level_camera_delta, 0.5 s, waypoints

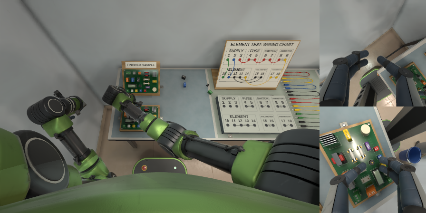R -132 811 312, 26 89 -36, -33 -27 -90, 29, tips 0 -24 146, 12 23 147, -12 22 147. L -400 649 269, -40 91 13, 65 17 74, 19, tips 0 19 145, 12 -18 147, -12 -18 147. Base. Head 0 65. Camera 851, 0 91 42, 100 0 0

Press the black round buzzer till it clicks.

R498503491507503512501t500501500i500500500m500500500 L500500500500500500499t500500500i500500500m500500500 B500500500
